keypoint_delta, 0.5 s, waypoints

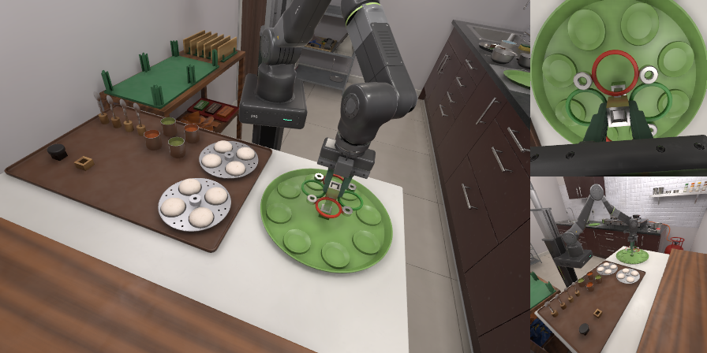R 211 450 467, 0 100 0, 94 0 -35, 26. Base. Camera 552, 7 67 74, 100 -10 0

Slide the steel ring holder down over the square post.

R500551500508500497493500503 B500500500
